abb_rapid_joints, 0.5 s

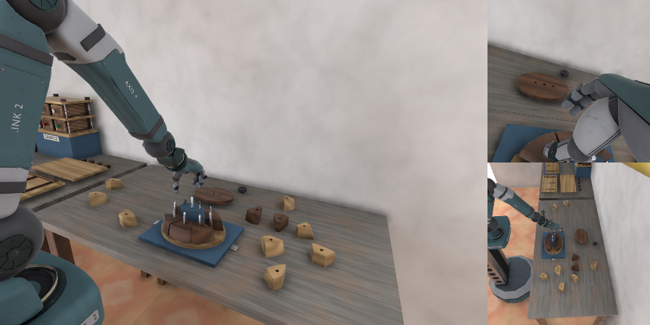R joints 2 12 132 -7 29, 552 10 153, 18 29 -94, 90 -43 4, 56, tips 16 9 124, 24 80 125, 6 80 125. Torso joints 596. Base. Camera -89 -432 514, 88 34 -34, 37 -93 3
MoveAbsJ [2.4,12.0,131.7,-7.0,29.5], vmax, fine, tool0;
g_MoveTo 56.1;
Set_thumb [16.3,9.2,124.2];
Set_index [24.0,80.4,125.4];
Set_middle [6.0,80.1,125.1];
Set_torso [595.9];
Set_base [0.0,0.0,0.0];

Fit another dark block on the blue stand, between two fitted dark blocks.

MoveAbsJ [2.9,12.4,131.0,-6.6,30.2], vmax, fine, tool0;
g_MoveTo 65.3;
Set_thumb [15.5,4.0,124.2];
Set_index [23.8,90.4,125.3];
Set_middle [6.0,90.3,125.0];
